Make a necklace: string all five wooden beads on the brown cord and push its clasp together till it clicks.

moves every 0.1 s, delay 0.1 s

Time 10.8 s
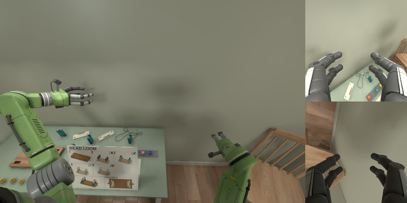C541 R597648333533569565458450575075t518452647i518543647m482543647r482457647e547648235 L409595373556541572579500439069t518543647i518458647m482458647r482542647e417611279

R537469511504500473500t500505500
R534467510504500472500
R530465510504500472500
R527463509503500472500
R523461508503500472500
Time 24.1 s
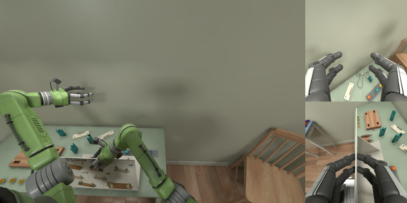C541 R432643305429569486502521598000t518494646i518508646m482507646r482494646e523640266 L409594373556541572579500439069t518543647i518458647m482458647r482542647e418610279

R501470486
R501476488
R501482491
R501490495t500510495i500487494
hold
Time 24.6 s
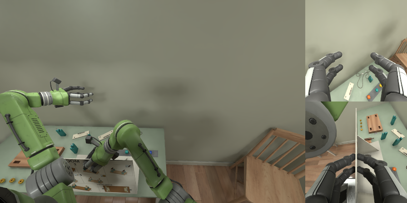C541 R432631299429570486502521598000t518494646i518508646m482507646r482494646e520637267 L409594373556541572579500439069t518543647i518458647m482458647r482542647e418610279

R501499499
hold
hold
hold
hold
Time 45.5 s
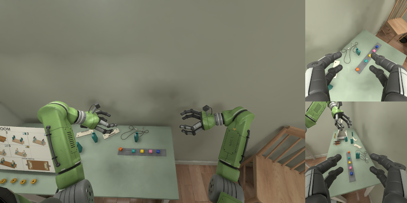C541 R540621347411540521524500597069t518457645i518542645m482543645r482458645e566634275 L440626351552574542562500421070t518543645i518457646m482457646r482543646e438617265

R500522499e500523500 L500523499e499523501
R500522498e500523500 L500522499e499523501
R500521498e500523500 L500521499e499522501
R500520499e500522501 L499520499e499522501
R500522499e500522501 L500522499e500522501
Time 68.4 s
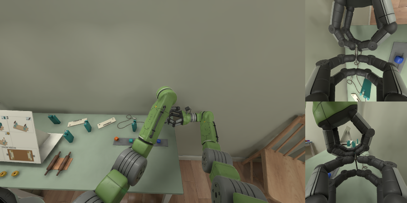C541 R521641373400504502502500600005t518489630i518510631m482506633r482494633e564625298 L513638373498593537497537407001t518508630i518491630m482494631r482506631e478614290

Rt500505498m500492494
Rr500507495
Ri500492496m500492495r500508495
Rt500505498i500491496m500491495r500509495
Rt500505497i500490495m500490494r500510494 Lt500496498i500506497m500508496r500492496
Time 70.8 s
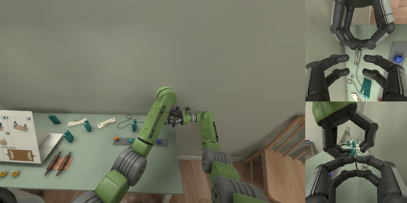C541 R521641372400504502502500600001t518491631i518508631m482506631r482495631e564626297 L512637373499593537497537407030t518523631i518477630m482477631r482523631e478614290

L494495484494504489500
L496500482492505486500
L498504481491505485500
L499507480491506485500
Re500497502 L500510480491506484500e483510495
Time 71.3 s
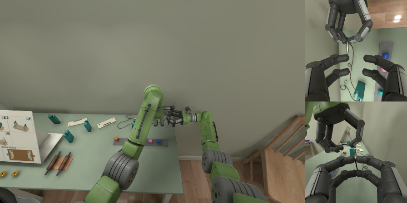C541 R521641372400504502502500600001t518491631i518508631m482506631r482495631e564626298 L510635365519594527497528404030t518523631i518477630m482477631r482523631e470615287

L500513481491506484500
L500516482491506485500
L501517481491506485500
L501518481491506484500
L501519481491505484500
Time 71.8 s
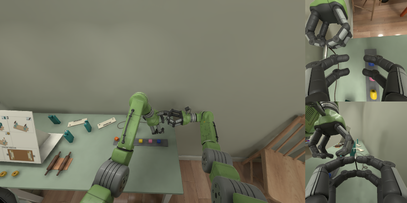C541 R521642372400504502502500600001t518491631i518508631m482506631r482495631e564625298 L511643354547588509492514401030t518523631i518477630m482477631r482523631e462621282

L502519481491505484500
L502517482492505486500
L502515484493505488500
L502511488495504491500
L501508492497502494500
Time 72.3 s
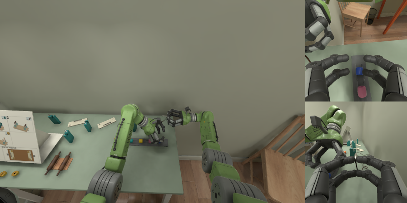C541 R521642373400504502502500600001t518491631i518508631m482506631r482495631e564625298 L513652345568572491485502401030t518523631i518477630m482477631r482523631e456627277

L500503495499501497500
hold
hold
hold
L500505500500499500500
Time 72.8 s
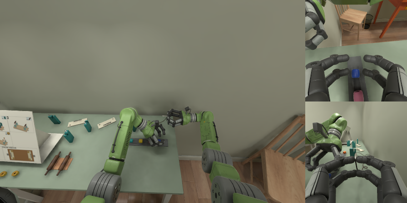C541 R521642373400504502502500600001t518491631i518508631m482506631r482495631e564625298 L514654343572568488483500401030t518523631i518477630m482477631r482523631e456628276

L500510500500498500500
L499513499500498500500
L499512499500498500500
L499511499
L500508499
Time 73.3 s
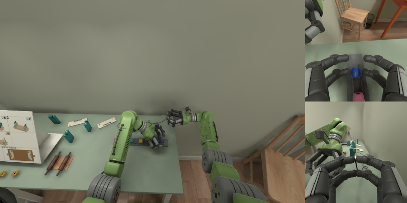C541 R521642373400504502502500600001t518491631i518508631m482506631r482495631e564625298 L514660343572568490486500401030t518523631i518477630m482477631r482523631e455630274

L500504499
hold
hold
Lt500496500i500502500m500503500r500497500
Lt500494500i500505500m500505500r500495500
Lm500505500r500495500
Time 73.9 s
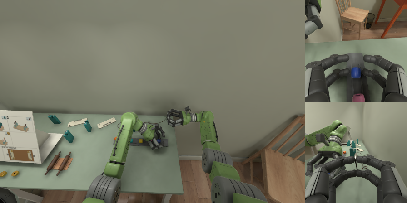C541 R521642373400504502502500600001t518491631i518508631m482506631r482495631e564625298 L514661343572568490486500401028t518521631i518478630m482478631r482522631e455631274

Li500505500m500505500r500495500
Lt500498500i500504500
Lt500502500i500501500m500502499r500498499
Lt500500499i500503498m500505497r500495497
Lt500498497i500506496m500509495r500491495
Lt500495497i500508495m500511494r500489494
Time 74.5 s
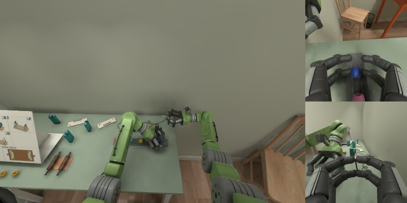C541 R521642373400504502502500600001t518491631i518508631m482506631r482495631e564625298 L514661343572568490486500401018t518518630i518484630m482482631r482518631e455631274

Lt500496498i500506497
Lt500498499
Li500501500
hold
Lt500502503i500493505m500502500r500497500
Lm500503500
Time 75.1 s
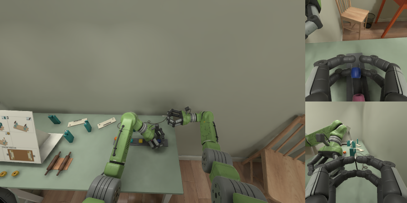C541 R521642373400504502502500600001t518491631i518508631m482506631r482495631e564625298 L514661343572568490486500401006t518513627i518491626m482482631r482518631e455631274

L499498499t500502503i500494504r500496500
L499492499r500496499
L499484501m500504498r500496498
L497477509500499500500r500496498
L495472518500498500500m500505498r500495498
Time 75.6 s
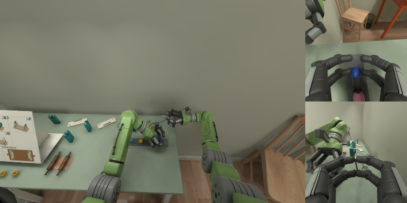C541 R521642373400504502502500600001t518491631i518508631m482506631r482495631e564625298 L513657344572568490486500401015t518516631i518485631m482482632r482517631e455630274

L493467525500497501500m500505498
L493464530500496501500r500495498
L494464534500495501500
Re500497502 L497468536501495501500m500506497r500495497e502479534
L502478536501495501500r500494497
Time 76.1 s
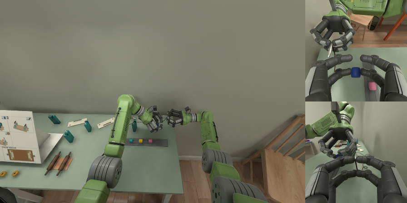C541 R521642372400504502502500600001t518491631i518508631m482506631r482495631e564625298 L510640359572569494493499400015t518516631i518485631m482483631r482517631e456619287

L506487534501495501500
L508494523m500506497
L508498512501498501500m500507497
L505500503r500494497
hold
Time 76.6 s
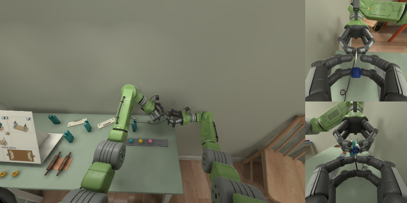C541 R521642372400504502502500600001t518491631i518508631m482506631r482495631e564625297 L514635372571571499498500400015t518516631i518484631m482483631r482517631e458612299

Lr500493497
Lm500508497
L500500499
L502501499500502498500
L504501499500504496500m500508496
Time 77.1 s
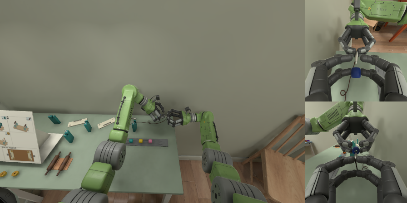C541 R521642372400504502502500600001t518491631i518508631m482506631r482495631e564625298 L514635373571571499499500400015t518516631i518484631m482483631r482517631e458612299

L506501498500504497500r500492497
L508499498500503498500
L510500498500502499500
L510499498m500509496r500492496
L510498498
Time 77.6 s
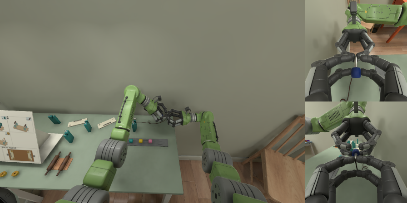C541 R521642372400504502502500600001t518491631i518508631m482506631r482495631e564625297 L519636372574567495493500400015t518516631i518484631m482483631r482517631e460612301

L510498498r500491496
L510499499
L508499499
L505499499r500491496
hold
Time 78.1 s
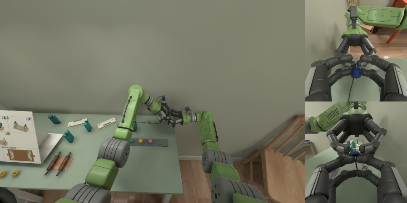C541 R521642372400504502502500600001t518491631i518508631m482506631r482495631e564625297 L524635372574567495493500400015t518516631i518484631m482483631r482517631e462611301

L499499498
Lm500510496r500490496
Lt500503500i500497500m500507496r500493496
Lt500506500i500493500m500502496r500498496
Lt500506500i500494500m500501496r500499496
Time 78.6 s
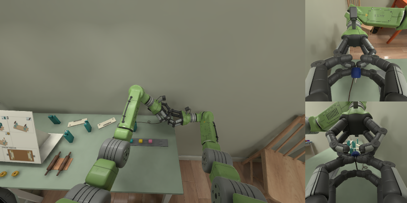C541 R521642372400504502502500600001t518491631i518508631m482506631r482495631e564625298 L524635372574567495493500400018t518517631i518483631m482483631r482517631e462611301

Lm500500497r500499497
Lr500500498
Lm500499500r500501500
Lm500499500
Lm500498501r500502501
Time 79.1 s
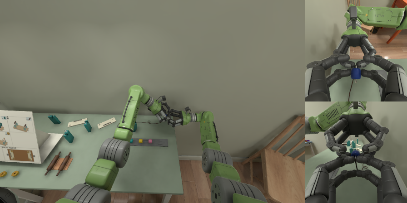C541 R521642372400504502502500600001t518491631i518508631m482506631r482495631e564625297 L524635372574567495493500400028t518522631i518478631m482482628r482518628e462611301

Lm500498501r500502501
Lm500497502r500503502
hold
L497500499502499503500
L493500498504498507500
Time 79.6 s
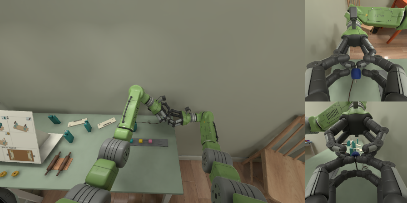C541 R521642372400504502502500600001t518491631i518508631m482506631r482495631e564625297 L524635372573568495493500400028t518522631i518478631m482479630r482521630e462611301

L489501497506498511500
L486500497508497514500
L484501497508496516500
L484501498508495517500t500496500i500503500m500502501r500498501
L486502498509496517500t500494500i500505500m500504501r500495501
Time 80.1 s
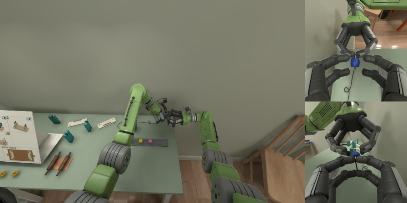C541 R521642372400504502502500600001t518491631i518508631m482506631r482495631e564625298 L517637372556583508498512401028t518522631i518478631m482478630r482522630e464613297

L488502499509496517500i500505500m500505500r500495500
L491501500509496517500t500496500i500505500m500505500r500495500
L493501500509496517500i500505500m500505500r500495500
L494501500509496517500t500498500m500504500r500496500
L495502500508496516500t500502499i500501499m500501499r500499499
